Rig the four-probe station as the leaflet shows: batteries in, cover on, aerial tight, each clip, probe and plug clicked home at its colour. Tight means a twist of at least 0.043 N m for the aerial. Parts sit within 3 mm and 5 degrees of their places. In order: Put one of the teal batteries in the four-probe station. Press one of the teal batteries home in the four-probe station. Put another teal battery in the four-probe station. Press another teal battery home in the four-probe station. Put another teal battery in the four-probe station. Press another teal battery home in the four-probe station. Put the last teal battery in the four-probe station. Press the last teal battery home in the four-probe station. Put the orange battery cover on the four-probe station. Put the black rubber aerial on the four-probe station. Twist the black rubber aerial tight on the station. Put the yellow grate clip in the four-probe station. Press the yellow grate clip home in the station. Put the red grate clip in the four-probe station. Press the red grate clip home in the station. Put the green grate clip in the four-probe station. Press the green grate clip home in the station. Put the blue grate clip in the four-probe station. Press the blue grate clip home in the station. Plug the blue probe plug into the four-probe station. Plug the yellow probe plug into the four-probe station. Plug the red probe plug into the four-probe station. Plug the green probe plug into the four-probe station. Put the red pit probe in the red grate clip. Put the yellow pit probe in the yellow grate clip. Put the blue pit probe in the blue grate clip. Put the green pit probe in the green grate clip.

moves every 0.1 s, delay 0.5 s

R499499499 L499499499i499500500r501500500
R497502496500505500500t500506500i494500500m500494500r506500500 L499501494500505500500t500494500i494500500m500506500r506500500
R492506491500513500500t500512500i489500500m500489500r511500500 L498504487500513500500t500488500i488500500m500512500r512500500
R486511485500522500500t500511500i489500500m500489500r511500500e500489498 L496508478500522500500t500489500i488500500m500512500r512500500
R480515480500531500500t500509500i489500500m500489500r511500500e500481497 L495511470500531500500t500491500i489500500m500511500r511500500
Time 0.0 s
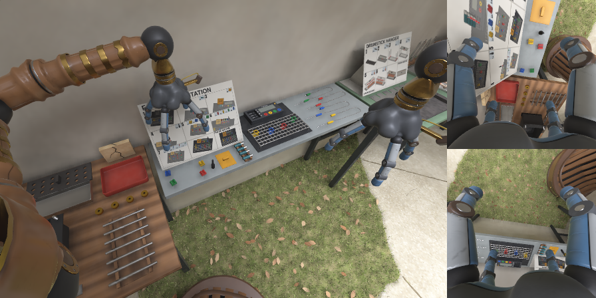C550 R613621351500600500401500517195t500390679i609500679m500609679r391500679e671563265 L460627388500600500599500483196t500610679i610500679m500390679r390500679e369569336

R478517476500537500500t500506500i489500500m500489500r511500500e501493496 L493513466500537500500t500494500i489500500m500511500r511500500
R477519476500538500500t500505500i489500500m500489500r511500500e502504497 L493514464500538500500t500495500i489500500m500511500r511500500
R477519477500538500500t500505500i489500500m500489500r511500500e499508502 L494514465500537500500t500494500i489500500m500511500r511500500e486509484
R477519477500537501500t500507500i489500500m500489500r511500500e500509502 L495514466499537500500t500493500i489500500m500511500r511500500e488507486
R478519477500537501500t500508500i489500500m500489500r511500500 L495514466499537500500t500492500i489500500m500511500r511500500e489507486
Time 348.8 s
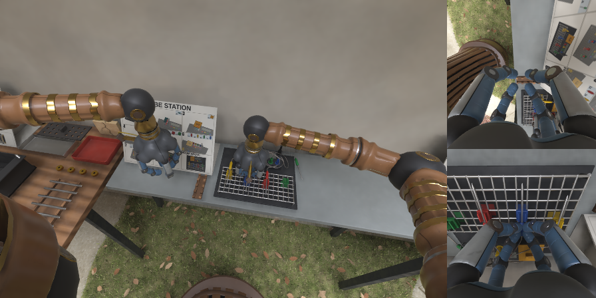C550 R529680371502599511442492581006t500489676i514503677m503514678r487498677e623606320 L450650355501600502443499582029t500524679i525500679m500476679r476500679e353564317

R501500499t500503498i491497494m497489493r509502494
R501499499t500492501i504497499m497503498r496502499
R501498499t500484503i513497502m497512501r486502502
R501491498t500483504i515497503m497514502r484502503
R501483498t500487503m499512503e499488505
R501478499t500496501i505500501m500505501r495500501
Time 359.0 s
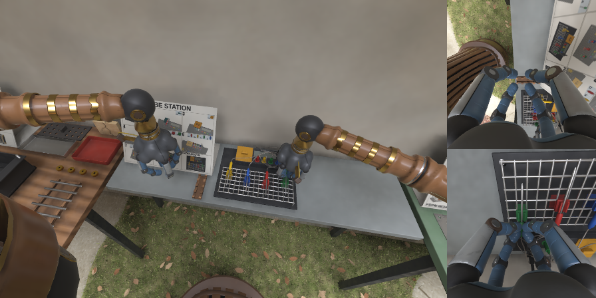C550 R569679368501600508443494582010t500485676i515502676m502515676r486498676e648605296 L450650355501600501443500582029t500524679i525500679m500476679r476500679e353564317

R501478496i499500500m500499500
R501478492
R503475483499500500500
R505471473498500500500
R506467461498500500500e515486485
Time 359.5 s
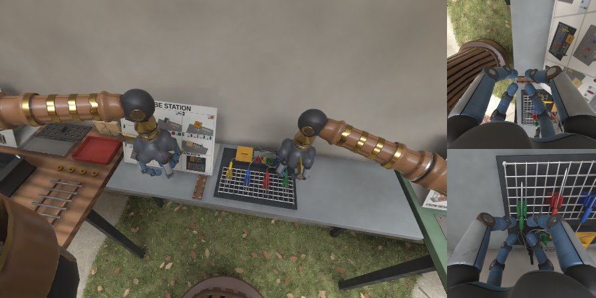C550 R569670368501600508443494582037t500472679i529500679m500529679r472500679e650600297 L450650355501600502443499582029t500524679i525500679m500476679r476500679e353564317

R509465452497500501500e518484479
R518469449
R528476450496500500500
R533487450496500500500
R532496453496500501500e522495448
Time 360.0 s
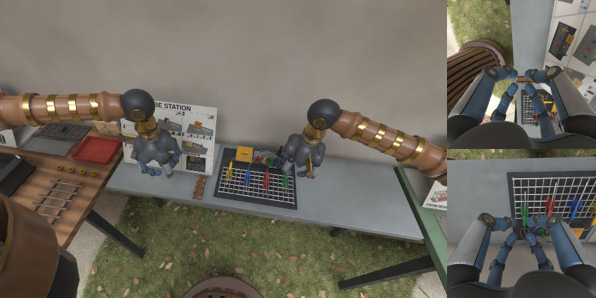C550 R571655356501600507443495582036t500472679i528500679m500528679r472500679e655594292 L450650355501600501443500582029t500524679i525500679m500476679r476500679e353564316

R525500460e518480457
R516500469497500500500e513475471
R507500483e506488486
R501500495e501497498
hold
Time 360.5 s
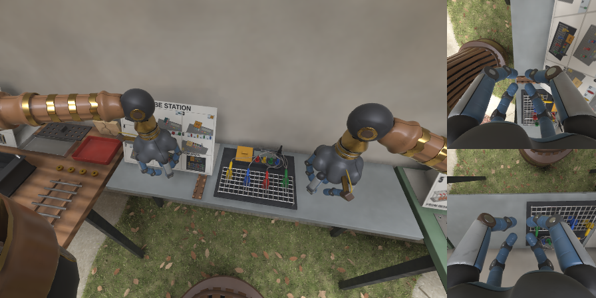C550 R585645330500600503443498582036t500472679i528500679m500528679r472500679e668589268 L450650355501600502443500582029t500524679i525500679m500476679r476500679e352564317

hold
hold
hold
R500499498
R499500498
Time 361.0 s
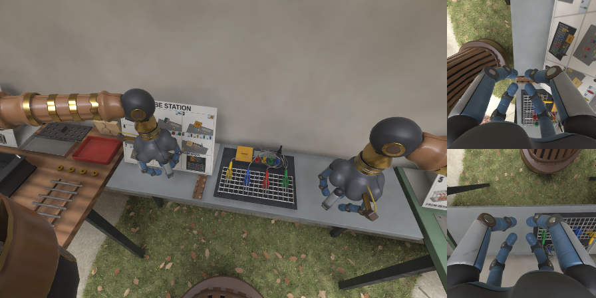C550 R589645322500600500443500582036t500472679i528500679m500528679r472500679e672583259 L450650355501600502443500582029t500524679i525500679m500476679r476500679e353564317

hold
hold
R500499499
hold
hold
